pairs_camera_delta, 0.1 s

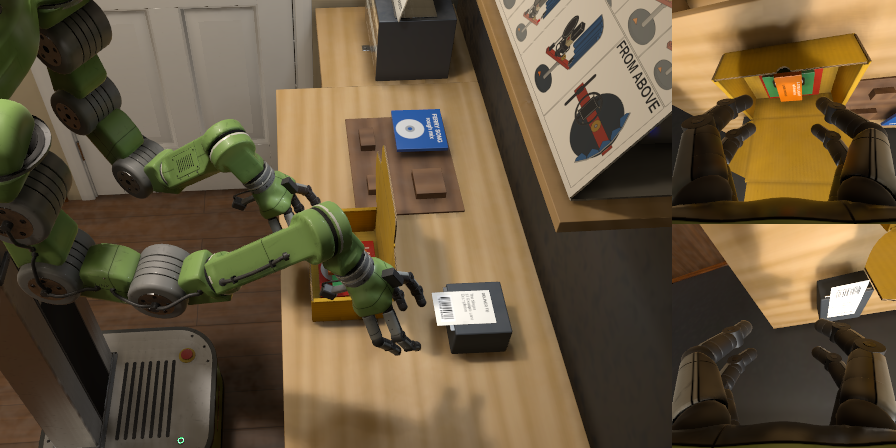R 119 166 1192, 56 61 56, 18 -75 63, 70, tips 18 -43 147, 18 42 147, -18 42 147, -18 -42 147. L -56 10 1425, 53 59 61, 11 -76 64, 70, tips 18 43 146, 18 -43 147, -18 -43 146, -18 43 147. Base. Camera 1249, 1 -64 -77

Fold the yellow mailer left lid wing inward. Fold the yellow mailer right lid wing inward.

R: position x=-2 y=-1 z=+1 rotation rx=-0.4 ry=-3.0 rz=-2.7 grip=-14 thumb thumb_x=+0 thumb_y=+9 thumb_z=+0 index index_x=+0 index_y=-9 index_z=+0 middle middle_x=+0 middle_y=-9 middle_z=+0 ring ring_x=+0 ring_y=+9 ring_z=+0 | L: position x=+4 y=-12 z=+10 rotation rx=+1.0 ry=+2.5 rz=+3.8 grip=-14 thumb thumb_x=+0 thumb_y=-9 thumb_z=+0 index index_x=+0 index_y=+9 index_z=+0 middle middle_x=+0 middle_y=+9 middle_z=+0 ring ring_x=+0 ring_y=-9 ring_z=+0 | base forward=+0 left=+0 turn_left=+0.0
